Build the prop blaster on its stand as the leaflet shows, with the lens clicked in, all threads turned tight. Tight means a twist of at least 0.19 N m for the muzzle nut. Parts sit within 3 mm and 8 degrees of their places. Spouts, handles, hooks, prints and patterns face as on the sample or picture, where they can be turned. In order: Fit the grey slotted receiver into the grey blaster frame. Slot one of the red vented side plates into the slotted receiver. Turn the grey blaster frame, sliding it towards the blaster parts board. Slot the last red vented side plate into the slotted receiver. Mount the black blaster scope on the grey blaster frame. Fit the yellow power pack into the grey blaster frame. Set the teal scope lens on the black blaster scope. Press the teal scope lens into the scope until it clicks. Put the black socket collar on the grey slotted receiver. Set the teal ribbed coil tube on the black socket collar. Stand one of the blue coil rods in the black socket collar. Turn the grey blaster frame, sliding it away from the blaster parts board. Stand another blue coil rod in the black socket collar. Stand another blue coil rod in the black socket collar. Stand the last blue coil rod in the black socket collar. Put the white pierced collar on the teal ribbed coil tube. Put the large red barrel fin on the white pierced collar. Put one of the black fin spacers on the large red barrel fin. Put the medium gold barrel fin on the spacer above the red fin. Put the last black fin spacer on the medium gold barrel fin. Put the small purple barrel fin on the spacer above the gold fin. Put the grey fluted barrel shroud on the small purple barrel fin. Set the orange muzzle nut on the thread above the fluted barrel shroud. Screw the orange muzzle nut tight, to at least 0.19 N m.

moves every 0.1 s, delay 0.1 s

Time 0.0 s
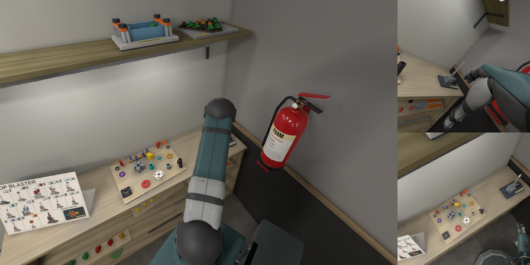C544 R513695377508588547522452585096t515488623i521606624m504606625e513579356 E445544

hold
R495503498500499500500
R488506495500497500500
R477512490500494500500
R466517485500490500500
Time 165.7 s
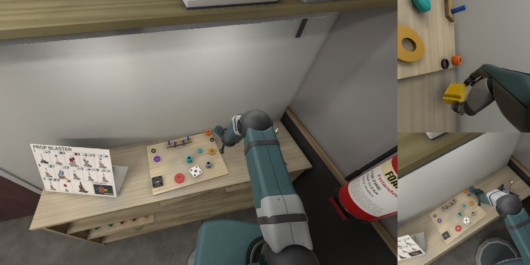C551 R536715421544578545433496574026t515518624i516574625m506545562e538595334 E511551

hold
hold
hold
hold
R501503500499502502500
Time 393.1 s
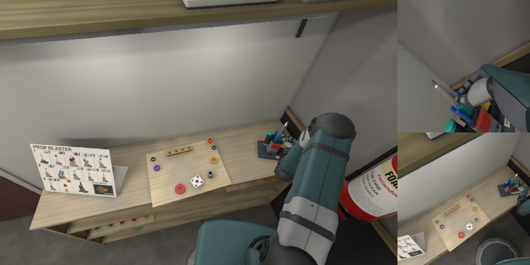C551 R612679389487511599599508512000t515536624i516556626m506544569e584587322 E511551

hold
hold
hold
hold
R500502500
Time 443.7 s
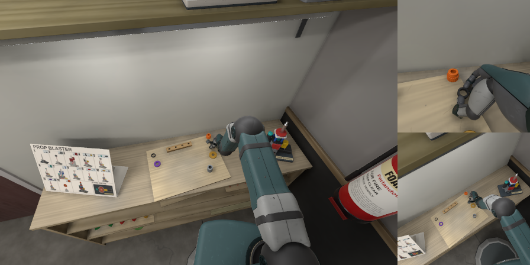C551 R518727411456587523546500589013t518526606i518565607m506543573e535603335 E511551

Rm500500497
Rm500500497
R500500501i500495499m500500497
R501493501
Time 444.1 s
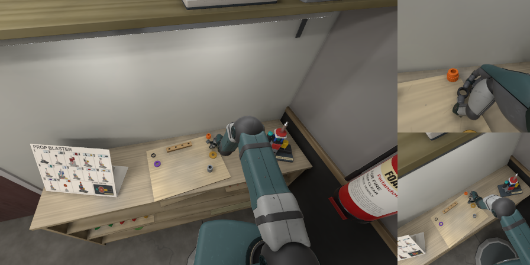C551 R518727411456587523546500589012t518528606i518565608m506544568e535603336 E511551

R503485500m500500497
R510477498500502500500t499501499i501496498m500500497
R520471497500504500500t499500499i501497498m500501499
R531466496499506500500m500501501
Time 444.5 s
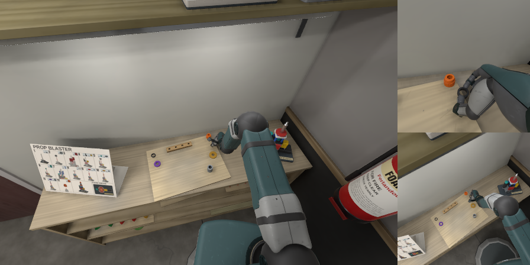C551 R521720410456587524548500588012t518528606i518565608m506544565e536598335 E511551

R539462494499507500500i500497499m500500502
R545461493500508500500m500500502
R548461493500509500500
R549462493499509500500t500502500i501496499
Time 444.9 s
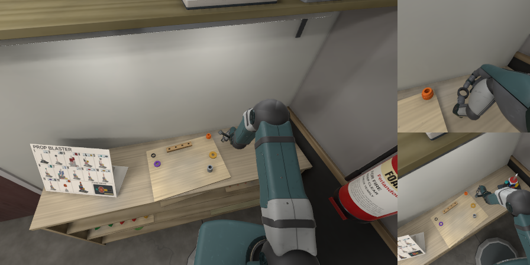C551 R538704408459586529557500582013t517527606i517565608m506544567e544582331 E511551

R550463493499509500500m500500499
R550463492500509500500t500503499i501495498m500500498
R550463492500510500500m500500497
R550463492500510500500
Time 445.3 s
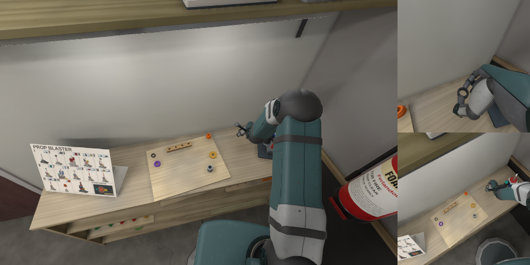C551 R559688405463586534568500574012t517527607i518565608m506544566e554568323 E511551

R550463493500509500500t500502499i500496498m500501498
R550462493499509500500
R550463492499509500500t500501499m500500501
R550463492500509500500t500500499i501497499m500499502
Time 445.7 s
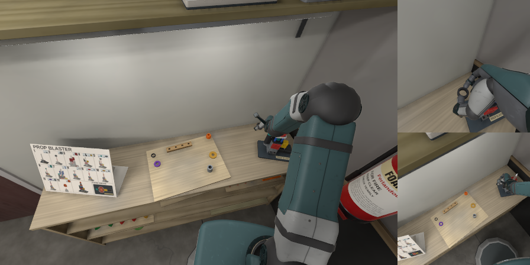C551 R580672402467586538577501563013t517527607i517565608m506545563e561557313 E511551

R550465493500509500500m500499503
R546470493500508500500
R541477493500507500500m500500502
R532487495500505500500
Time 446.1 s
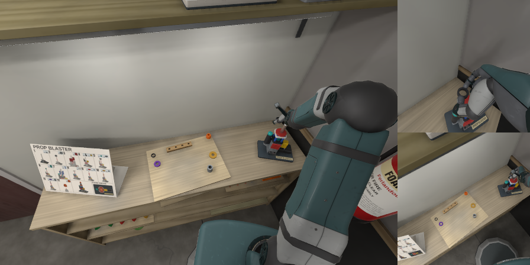C551 R600658399472586542585501553013t518527606i518565608m506544566e566550305 E511551

R523498496500504500500
R515507497
R510509498500502500500
R505507498
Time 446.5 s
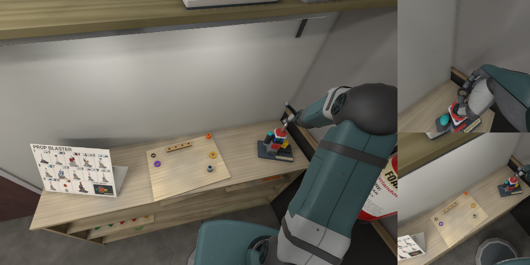C551 R608658398475587543587501549013t518527606i518565608m506544567e570550303 E511551

hold
hold
hold
hold
R501504501500499499500
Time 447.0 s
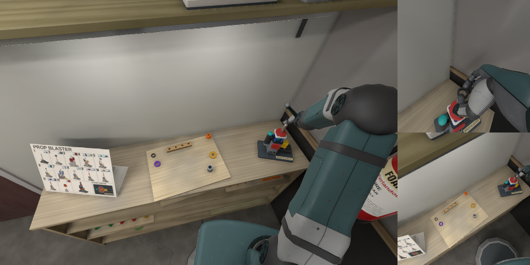C551 R609659397475586543588502548013t518527606i518565608m506544567e571551304 E511551

R501509501500498498500
R501513501
R500516500
R500523500
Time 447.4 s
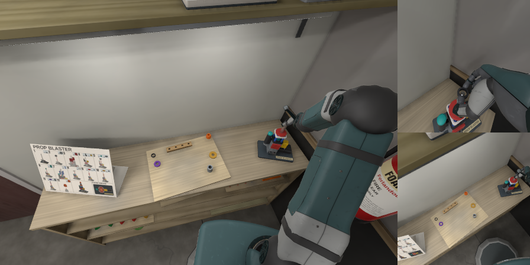C551 R610663398476587543587500549013t518527606i518565608m506544567e572553305 E511551

R500529500
R500533500
R500532500
R500525500
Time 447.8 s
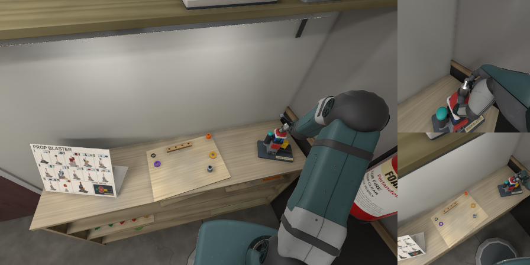C551 R609676398476587543587500549013t518527606i518565608m506544567e574560310 E511551

R500516499
R500507499
hold
R501500500
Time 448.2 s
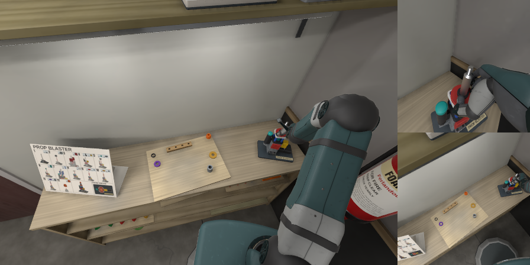C551 R609681398476587543587500549013t518527606i518565608m506544567e576565314 E511551

hold
hold
hold
Ri500499500
Ri500499500
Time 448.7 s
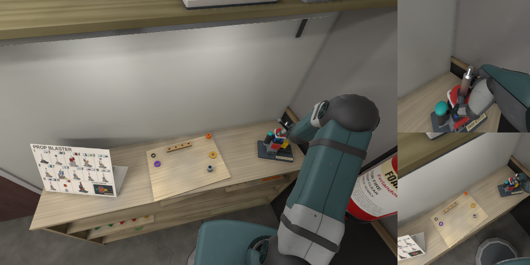C551 R610681398476587543587500549013t518527606i518565608m506544567e576565314 E511551

Rt500498500i500502500
Rt500495500i500504499
Rt499494501i499505499
Rt499497500i499505500m500500501
